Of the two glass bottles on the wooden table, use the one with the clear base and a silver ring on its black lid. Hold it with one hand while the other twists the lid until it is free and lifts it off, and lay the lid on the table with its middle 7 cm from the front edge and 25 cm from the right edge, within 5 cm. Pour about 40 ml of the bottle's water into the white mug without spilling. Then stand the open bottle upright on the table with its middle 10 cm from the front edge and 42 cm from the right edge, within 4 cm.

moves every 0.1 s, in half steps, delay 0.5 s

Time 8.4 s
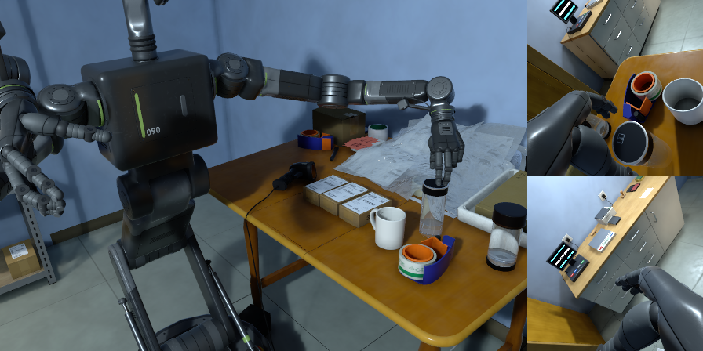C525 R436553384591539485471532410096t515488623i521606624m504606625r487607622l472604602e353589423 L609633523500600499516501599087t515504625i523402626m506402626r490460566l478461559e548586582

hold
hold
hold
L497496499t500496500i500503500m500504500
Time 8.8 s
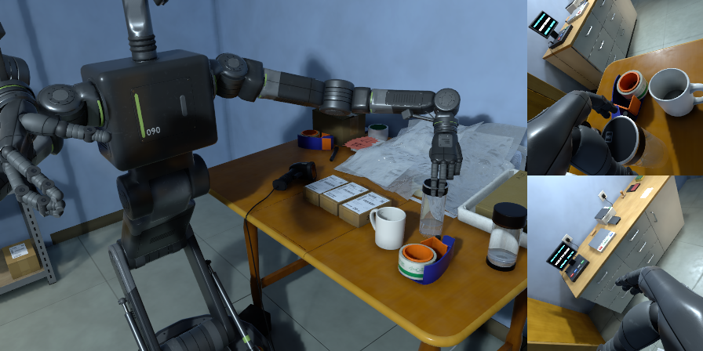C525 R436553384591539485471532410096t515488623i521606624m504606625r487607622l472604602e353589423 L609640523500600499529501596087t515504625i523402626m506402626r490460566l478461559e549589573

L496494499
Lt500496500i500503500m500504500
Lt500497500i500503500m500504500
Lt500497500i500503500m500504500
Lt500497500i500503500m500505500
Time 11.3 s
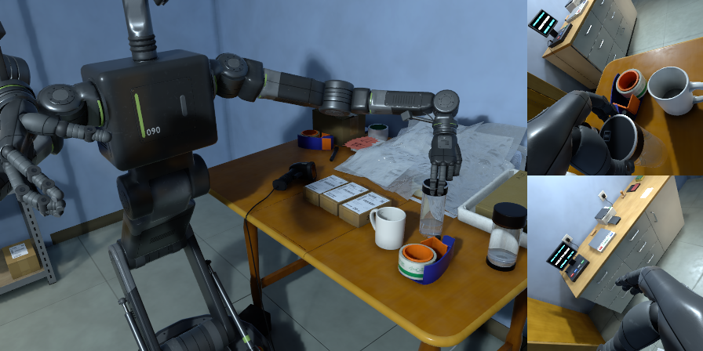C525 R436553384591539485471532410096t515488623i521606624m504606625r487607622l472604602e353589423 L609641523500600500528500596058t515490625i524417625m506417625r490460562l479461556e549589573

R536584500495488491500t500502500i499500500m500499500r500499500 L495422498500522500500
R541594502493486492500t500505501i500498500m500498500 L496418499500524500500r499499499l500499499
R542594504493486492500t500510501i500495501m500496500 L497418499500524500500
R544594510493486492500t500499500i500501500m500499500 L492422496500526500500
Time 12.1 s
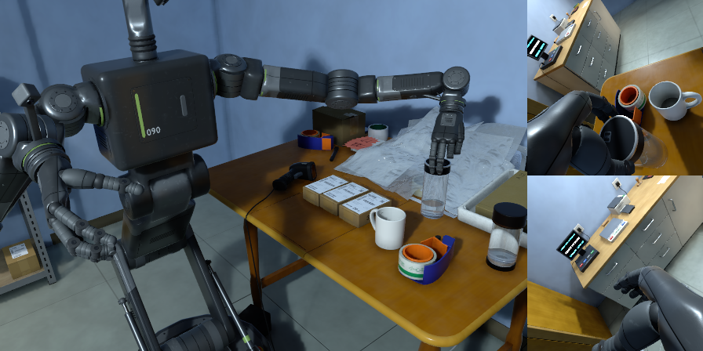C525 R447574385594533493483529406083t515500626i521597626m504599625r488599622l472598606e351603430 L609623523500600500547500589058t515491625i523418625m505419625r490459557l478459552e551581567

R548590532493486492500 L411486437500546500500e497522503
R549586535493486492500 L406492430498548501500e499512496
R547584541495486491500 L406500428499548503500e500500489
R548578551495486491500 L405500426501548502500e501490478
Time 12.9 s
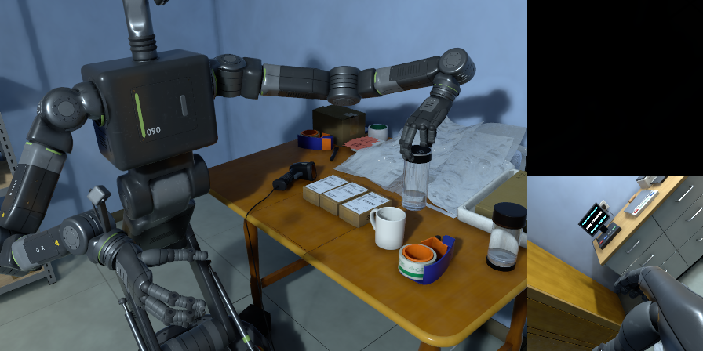C525 R468611395597521510505520402088t515496624i521598625m504598625r488599622l472598606e355626448 L588609507501600500585499552058t515491625i523418625m505419625r490457556l478458551e552578562

R547568570495488491500 L405502426501548502500e491482433
R546562573493488492500 L405502426500548500500e488480426
R544560574493488492500 L406502428500548500500e482480421
R545556577495488493500 L408510433498548501500e478482423
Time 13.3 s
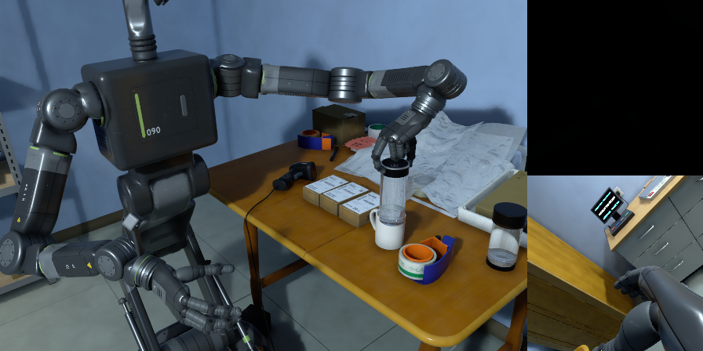C525 R478627407597516518516515402088t515496624i521598625m504598625r488599622l472598606e359633457 L569610491500600500598500520058t515491625i523418625m505419625r490457556l478458551e552576556

R546554579495488493500 L410524439498548501500e473492420
R544552580495488493500 L413540447500548500500e467506427
R542552581494488494500 L415554454500546500500e465508428
R541548577495488493500 L422558460500544500500e463510433
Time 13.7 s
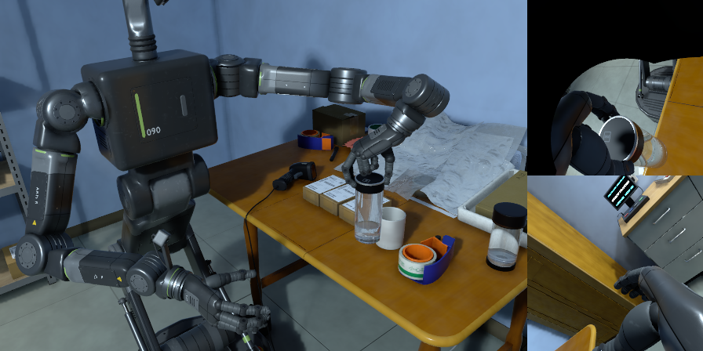C525 R488640421596512526525510404088t515496624i521598625m504598625r488599622l472598606e364638464 L550612477500600500599500486058t514491624i523418625m505419625r490457556l478458551e551572542

R537542567496490495500 L430554466500540500500e462516442
R530532553496492495500 L441544472500534500500e465518449
R517520534 L460528483498522501500
R507510521497498499500 L478514493498512501500
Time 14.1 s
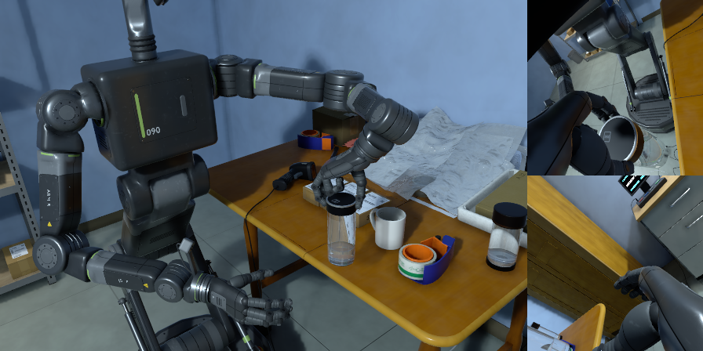C525 R498651438594508533533505406088t515496624i521598625m504598625r488599622l472598606e371642470 L532618464500600500589500454058t514491624i523418625m505418625r490457556l478458551e545571526

L491504499
R501500502
L498494501
hold
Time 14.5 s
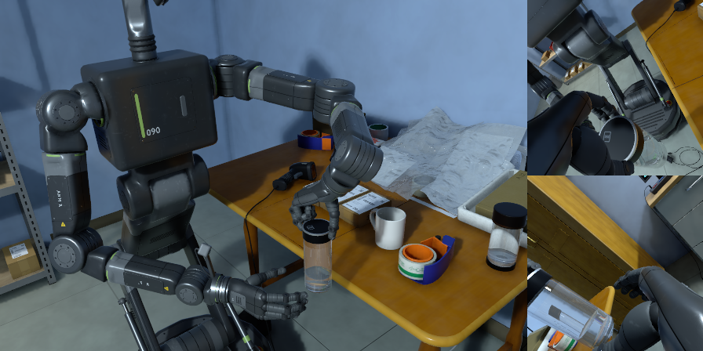C525 R505660450592505539539500408088t515496624i521598625m504598625r488599622l472598606e378643474 L520630458500600501573501432058t514491624i523418625m505418625r490457556l478458551e538574514

hold
hold
R496496501
hold
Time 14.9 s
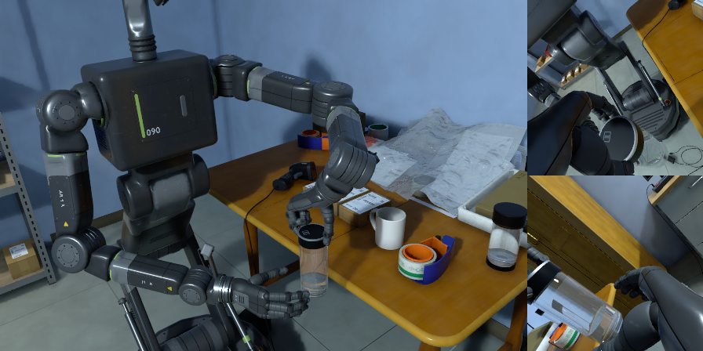C525 R506661452592505539540500408088t515496624i521598625m504598625r488599622l472598606e379644475 L518631457499600500571500430058t514491624i523418625m505418625r490457556l478458551e536575512

R496496501
hold
hold
hold
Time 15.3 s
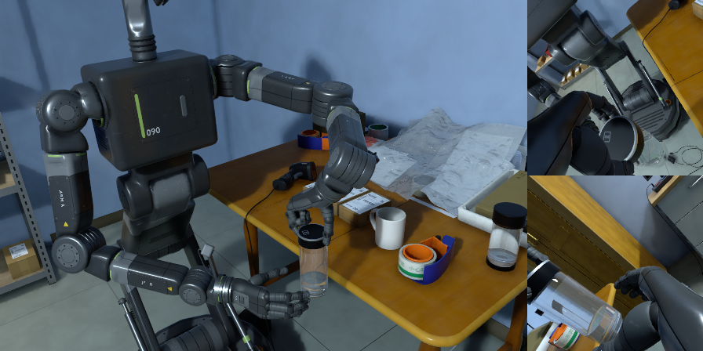C525 R506661452592505540540500408088t515496624i521598625m504598625r488599622l472598606e379644475 L518631457499600500571500430058t514491624i523418625m505418625r490457556l478458551e536575512

R506498504t500506500i500495500m500495500r500495500l500495502
R518498508
R535500515502500499500t500505500i500495500m500495500r500495500l500495502
R548500521t500505500i500495500m500495500r500495500l500494501
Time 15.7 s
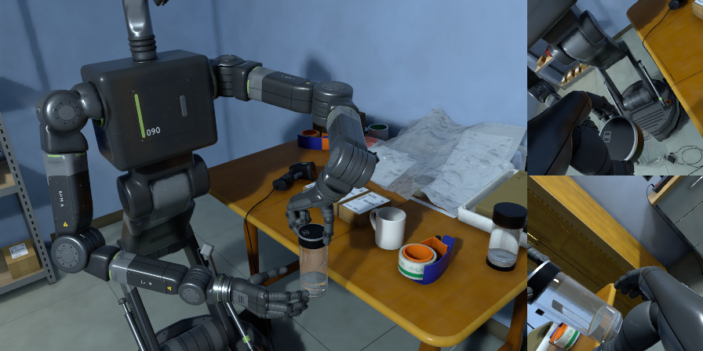C525 R505660452592505540540500408088t515496624i521598625m504598625r488599622l472598606e379644475 L518631457499600500571500430058t514491624i523418625m505418625r490457556l478458551e536575512

R556502524t500505500i500495500m500495500r500495500l500496500
R558502526t500505500i500495500m500495500r500495500l500498500
R553500523t500505500i500495500m500495500r500495500l499502499
R544500520t500505500i500495500m500495500r500495500l499503498
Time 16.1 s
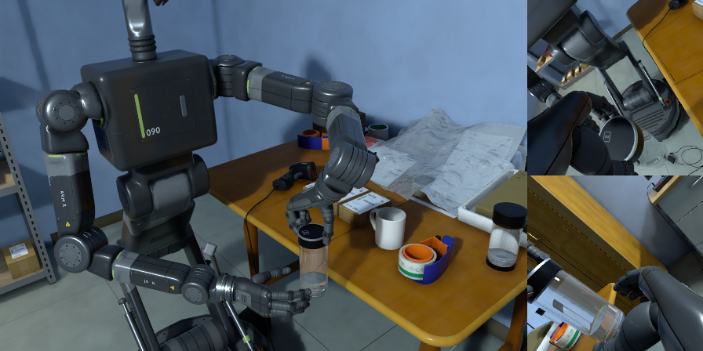C525 R508661453592505540540500408078t515501624i521594625m504594625r488594622l473591609e380644475 L518631457499600500571500430058t514491624i523418625m505418625r490457556l478458551e536575512

R529500515500500500500t500505500i500495500m500495500r500495500l499503498
R518498508t500505500i500495500m500495500r500495500l499508498
R506496504t500504500i500495500m500495500r500495500
Rt500504500i500495500m500495500r500495500
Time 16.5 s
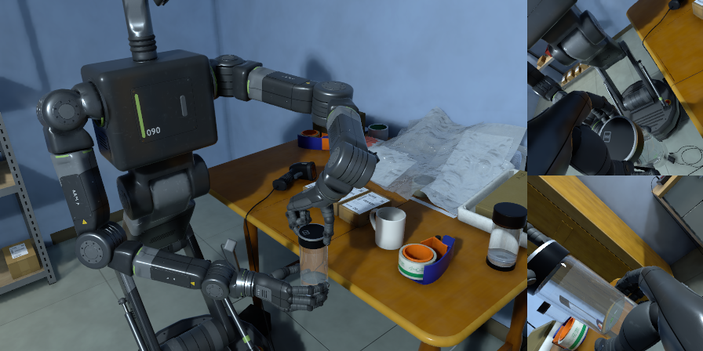C525 R520661457592505540540500408066t515507624i521587625m504588625r488588622l474583611e391644479 L518631457499600500571500430058t514491624i523418625m505418625r490457556l478458551e536575512

Rt500504500i500495500m500495500r500495500
R498498501t500504500i500495500m500495500r500495500
Rt500504500i500495500m500495500r500495500
Rt500499500i500501500m500495500r500495500
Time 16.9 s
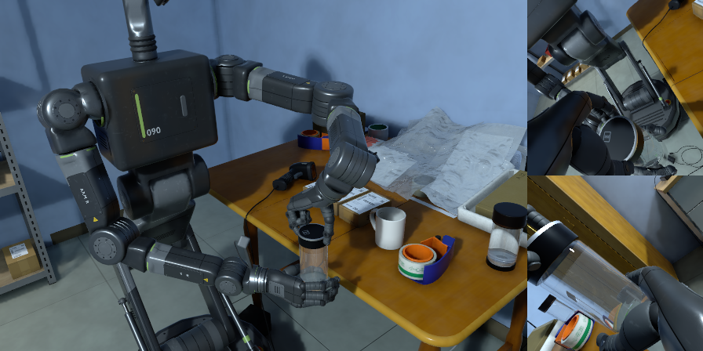C525 R526662460592505540540500408053t515513624i521581625m504581625r488582622l473587610e399643481 L518631457499600500571500430058t514491624i523418625m505418625r490457556l478458551e536575512

Rm500495500r500495500
Rm500495500r500495500
Rm500495500r500495500
Rm500495500r500495500
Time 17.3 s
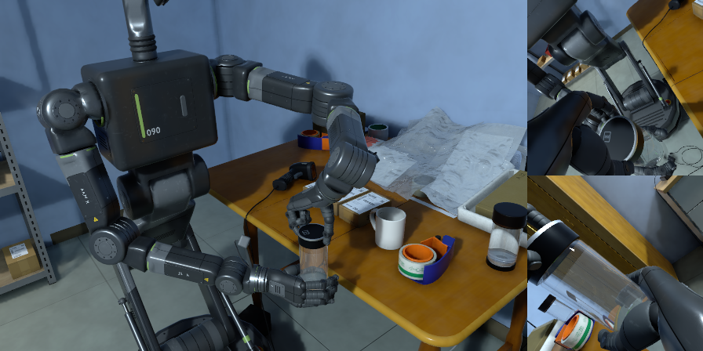C525 R526662460592505540540501408043t515517624i521575625m504575625r488575622l472590609e399643481 L518631457499600500571500430058t514491624i523418625m505418625r490457556l478458551e536575512

Rm500495500r500495500
Rm500495500r500495500
Rm500495500r500499500
Rm500495500
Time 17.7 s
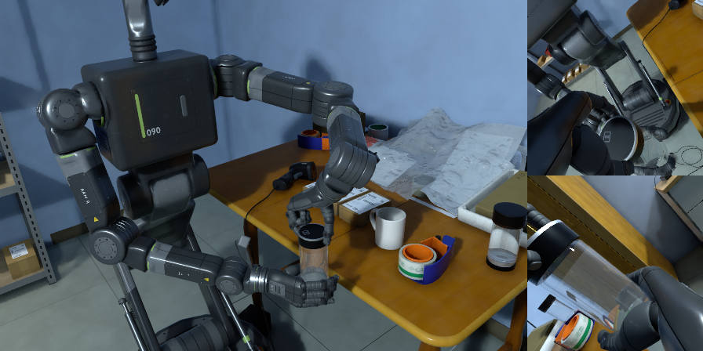C525 R526662460592505540540501408042t515516624i521576625m504568625r488569622l472590609e399643481 L518631457499600500571500430058t514491624i523418625m505418625r490457556l478458551e536575512

Rm500495500
Rt500508499i500497499m500499499r500499499
Rt501524495i500489498m500496497r500497499l500499500
Rt503536489i500482496m500491495r500496499l500498501
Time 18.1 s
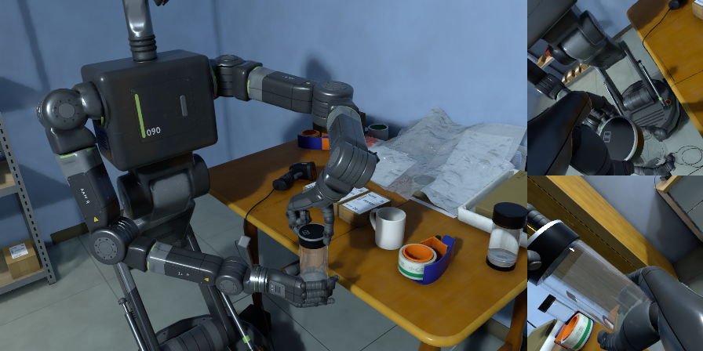C525 R526662460592505540540501408039t515515624i521576625m504562625r488563622l472590609e399643481 L518631457499600500571500430058t514491624i523418625m505418625r490457556l478458551e536575512

Rt503534489i500483496m500488495r500494498l500498501
Rt503530490i500487497r501493498l500498501 Lt504458490i498522496m501521494
Rt502528491i500490498l501499500
Rt502529491
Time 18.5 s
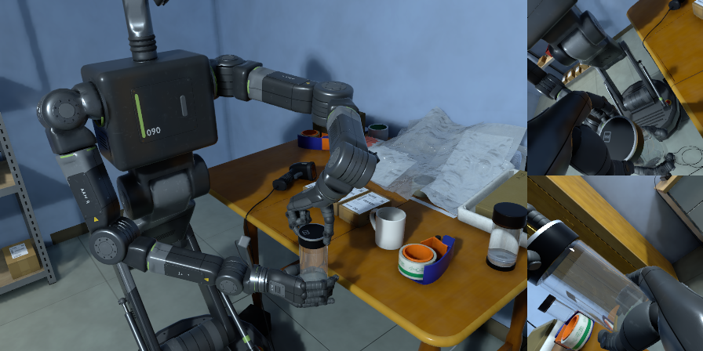C525 R526662460592505540540500408034t515518624i521574625m504560625r488564621l472590609e399643481 L518631457499600500571501430058t514491624i523418625m505419625r490457556l478458551e536575512

hold
Rl500499500
hold
hold
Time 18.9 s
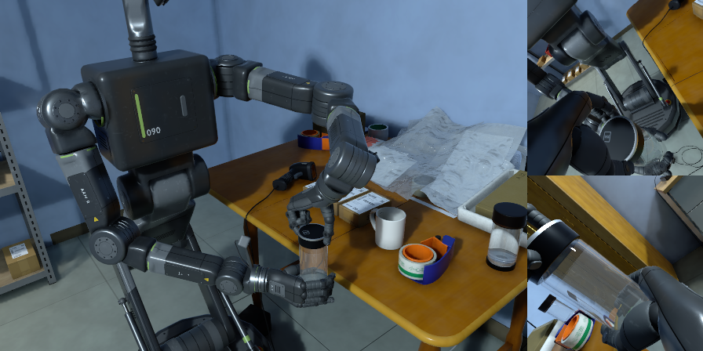C525 R526662460592505540540500408022t516525622i521567623m504557624r488562621l472588610e399643481 L518631457499600500571500430058t515491625i523418625m506419625r490457556l478458551e536575512

L498496501499458498500
L498496501502414499500
L501496502502390499500e547512583
R499498503 L498494501500388500500t518459491m498523494
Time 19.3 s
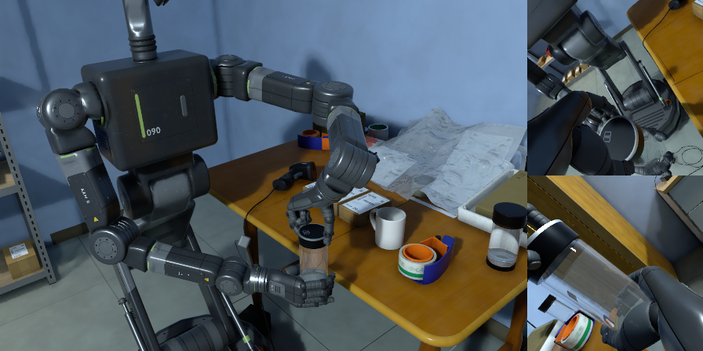C525 R526662460592505540540500408023t516524622i521567623m504557624r488562621l473587610e399643481 L518631457499600500571500430058t515491625i524418625m506419625r490457556l478458551e536575512

L497494499497386499500t526460491m496524493e546500604
L499494498497382499500t528459491i495519497
L498494501499384498500e534486598
L499494503500388500500t506457489m500519495
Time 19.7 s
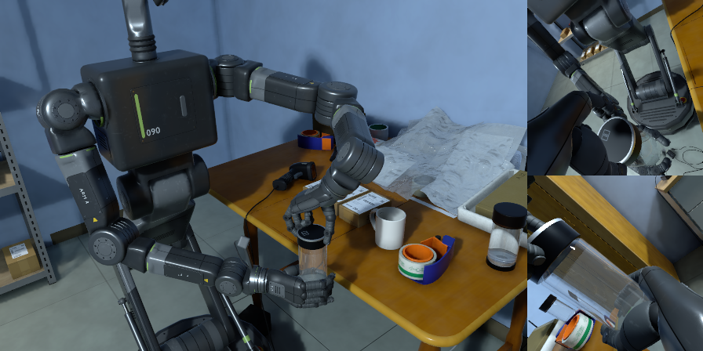C525 R526661460591504541541501409022t516525622i521567623m504557624r488562621l473586610e399643480 L518631457500600501592501460056t501489623i526420625m509417625r490457556l478458551e539577517

L496496501498402501500t500458489i498522496
L496496501498412501500t498458489e511470549
R497498497502500499500 L494496502500420500500
L494496502502422499500t499458489i499522496e504488522
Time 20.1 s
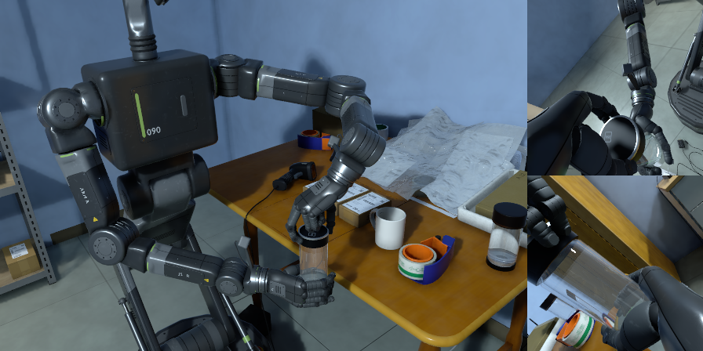C525 R526662461591505541541500409022t515524622i521566623m504557624r488562621l473586610e399642480 L518631457499600501593500536057t521492625i523418625m506420624r490457556l478458551e548577535

L494496502501424497500
L497496503501422497500
L498496501502414499500
L498496501502408499500
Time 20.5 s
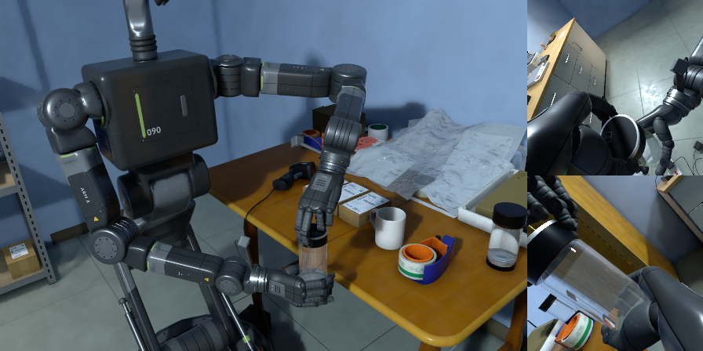C525 R526662460592505540540500408022t515524622i521566623m504557624r488562621l473586610e399643481 L518631457498600500550501587057t520491625i522418625m505419625r490457556l478458551e552573550

L496496499501400497500t502459489
Rm501491496r500494498l500499500 L496496499501392497500e482520421
L496494499502390499500
L497494499504388499500
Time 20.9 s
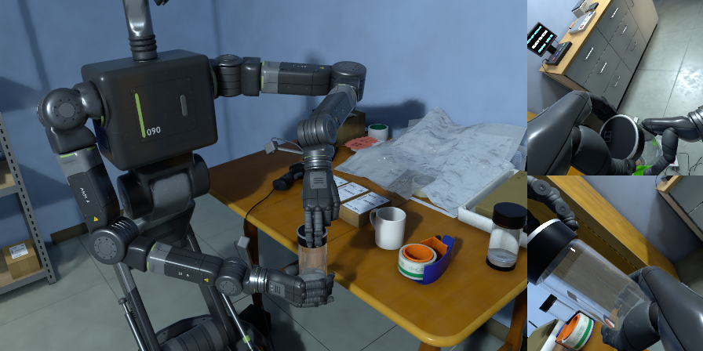C525 R526662460592504540540500408022t515524622i521566623m504557624r488562621l473586610e399643481 L518631457498600500498500600058t517491625i523417625m506419625r490457556l478458551e552572552

L496496501504388499500t502459490m500521495e459510400
L494496502504388499500e457478399
L496494501504390499500e457448405
L496494499504394499500e457438416
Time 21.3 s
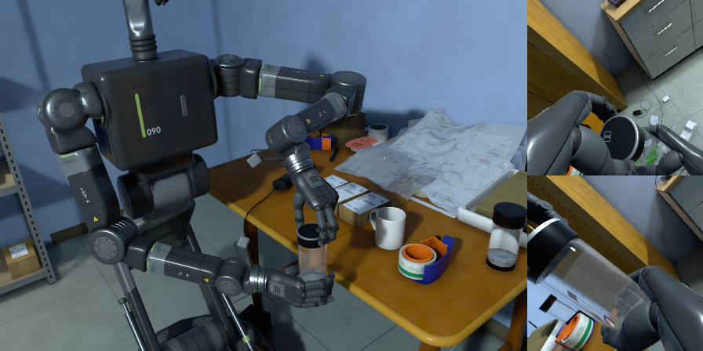C525 R525662460592504540540500408022t515524622i521566623m504557623r488561620l473586610e399643481 L518631457498600499434499575058t516491625i523418625m506419625r490457556l478458551e550577542

L496492501504428499500e470452447
L496494501502468499500e485478476
L497496503502492499500
hold
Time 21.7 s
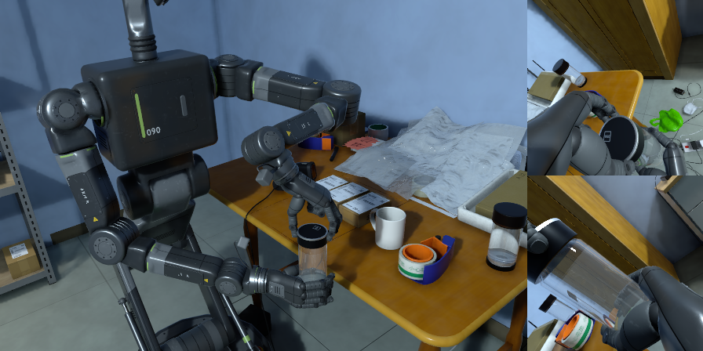C525 R525662460592504540540500408022t516524622i521566623m504557623r488561620l473585610e399643481 L518631457498600498400498507058t515491625i523418625m506418625r490457556l478458551e543578523

hold
Lt501476497i499512499m500512498
Lt500498500i500501500m500501500
Lt500501500i500499500m500499500
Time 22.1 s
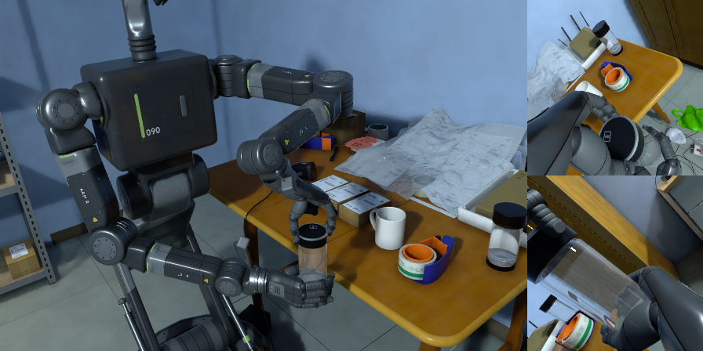C525 R525662460592504540540500408022t516524622i521566623m504557623r487561620l473585610e399643480 L518631457499600499406499465058t515491625i523418625m506418625r490457556l478458551e537569512

L498496501t500501500i500499500m500499500
Lt500501500i500498500m500498500
L498498501t500502500i500498500m500498500
Lt500507500i500492500m500493500r500501502l500501501
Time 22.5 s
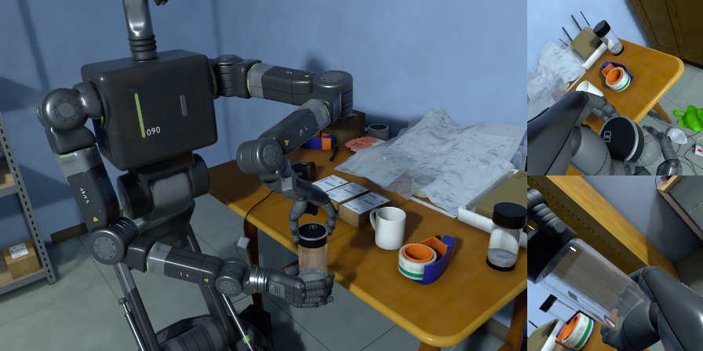C525 R525662460592504540540500408022t516524622i521566623m504557623r487561620l473585610e399643480 L518631457499600499406499465059t515491625i523417625m506418625r490457556l478458551e537569512

Lt500509500i500488500m500489500r500502506l501502505
Lt500505500i500492500m500492500r500501505l500502504
Li500499500m500497500r500501503l501502504
L498498501500520500500t500499500r500500502l501502503e507484508
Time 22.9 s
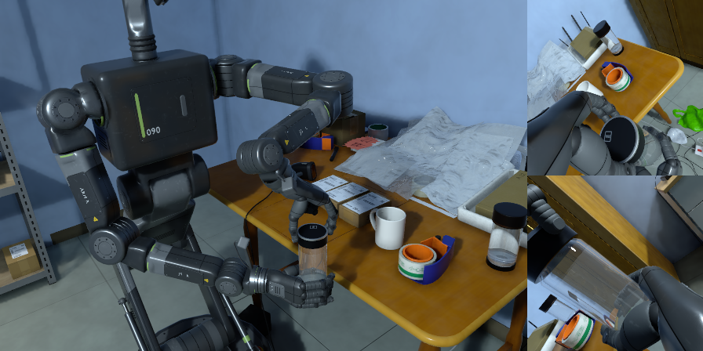C525 R525662460592504540540500408022t516524622i521566623m504557623r487561620l473585610e399643481 L518631457499600499406499465064t515494625i523415625m506415626r490457556l478458551e537569512

L498498501500560500500t500499500r500500502
L498496501500594500500t500499500r500500502l500500502e536464553
L497496503499608498500r500500502
L497496503497612499500r500500502e542470581
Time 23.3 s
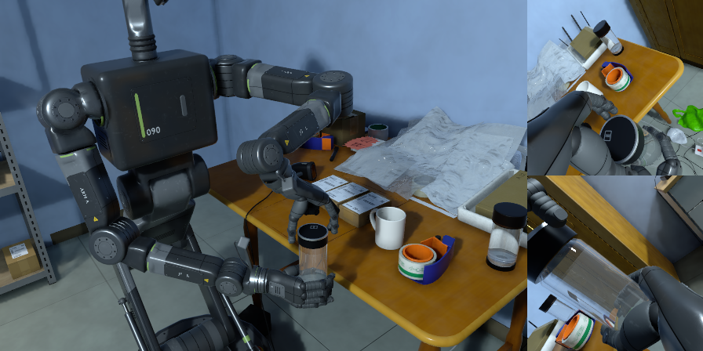C525 R526662460592504540540500408022t516524622i521566623m504557623r487561620l473585610e399643481 L518631457499600499406499465082t515502625i523404626m506405626r490459561l478460555e537569512

L496498501497610499500l500499501
L498496501497612499500r500501501
L498498501500612500500e530488593
L498496501500608500500
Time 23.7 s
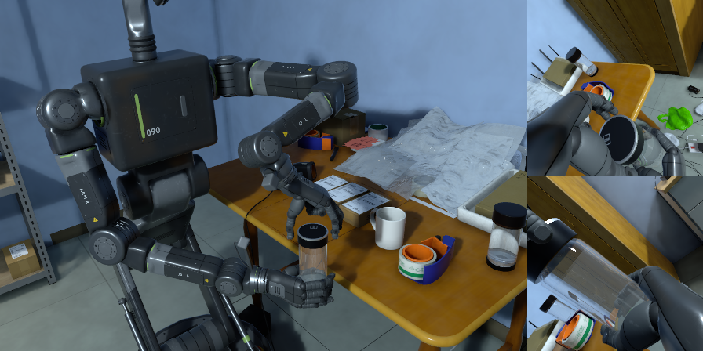C525 R525662460592504540540500408022t516524622i521566623m504557623r487561620l473585610e399643481 L518631457499600500400499510080t515501625i523406626m506406626r490459564l479462558e541565517

L496496501498598501500e515482565
L498496501498590501500
L497498499498578501500
Rt501529491i499491498m501492497r501494498 L499498498498566501500
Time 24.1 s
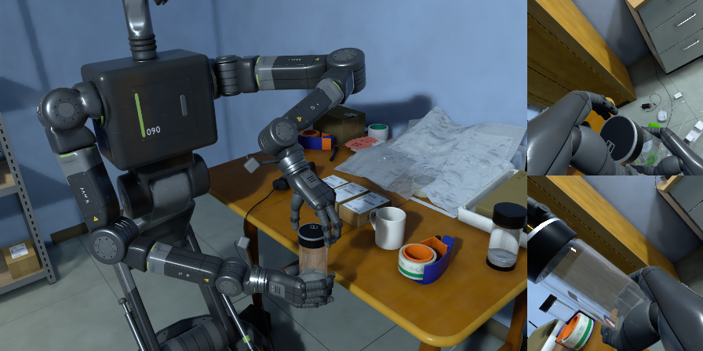C525 R526662460592504540540500408022t516524622i521566623m504557623r487561620l473585610e399643480 L518631457500600500436500577080t515501625i523406626m506406626r490460566l478461559e549561534

L499496498498560501500
L500496500498560501500e498498494
L499496498497560499500
L497498499499560498500
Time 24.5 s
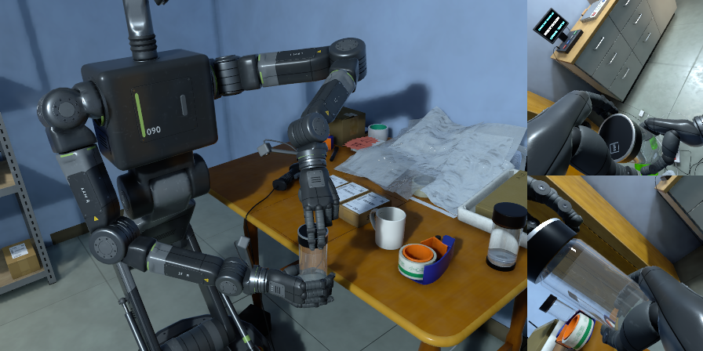C525 R526662460592504540540500408022t516524622i521566623m504557623r487561620l473585610e399643480 L518631458500600500500500600080t515501625i523406626m506406626r490460566l478461559e552557547

L496498501500562500500
L496498501500574500500e497536474
L498498501500590500500
L496496499499602498500
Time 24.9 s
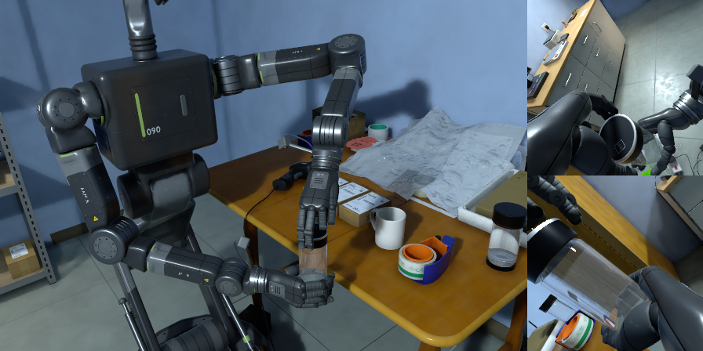C525 R526662460592504540540500408022t515524622i520566623m505557623r488561620l473585610e399642480 L518631457500600499541501591080t515501625i523406626m506406626r490460566l478461559e552555548

L496498499497608499500e474524418
L496498499499610498500
R498496501 L496498501499610498500
L496496501501612497500e450502403
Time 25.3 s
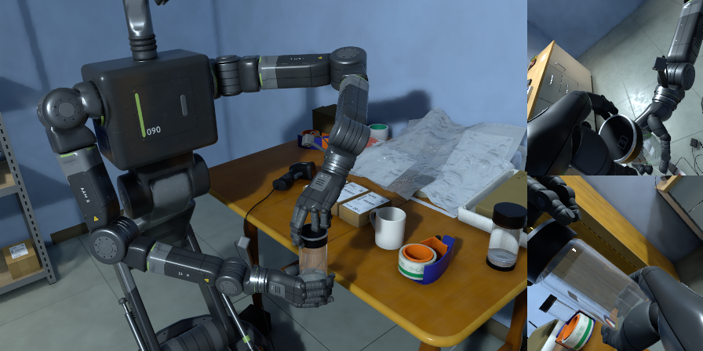C525 R526662460592504540540500408022t515524622i520566623m505557623r488561620l473585610e399643480 L518631457500600499579500562080t515501625i523406626m506406626r490460566l478461559e552562545

L498498501501612497500
L498498501501588496500
L498498501501548497500
hold
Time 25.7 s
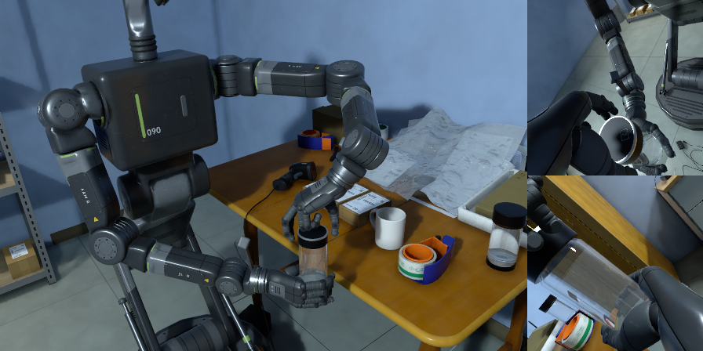C525 R526662460592504540540500408022t515524622i520566623m505557623r488561620l473585610e399643481 L518630457499600498600501492080t515501625i523406626m506406626r490460566l478461559e547567529

hold
hold
hold
hold
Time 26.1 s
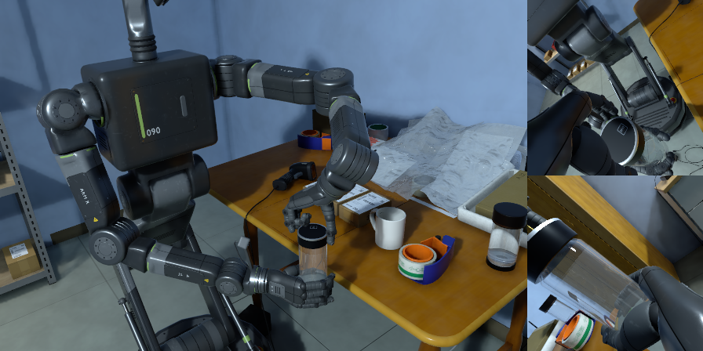C525 R526662460592504540540500408022t515524622i520566623m505557623r488561620l473585610e399643481 L518630457498600498573500431080t515501625i523406626m506406626r490460566l478461559e538568513

Lt500496500i500504500m501504500
hold
Lt500496500i500504500m500505500
Lt500496500i500504500m500505500
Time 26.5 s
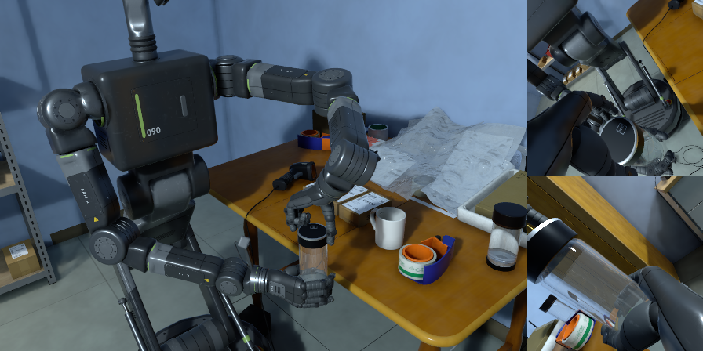C525 R526662460592504540540500408022t515524622i520566623m505557623r488561620l473585610e399643481 L518630457498600499571500430080t515501625i523406626m506406626r490460566l478461559e536568511

Lt500496500m500505500
Lt500496500i501504500m500505500
Lt500496500i501504500m500505500
Lt499500500i500504500m500505500
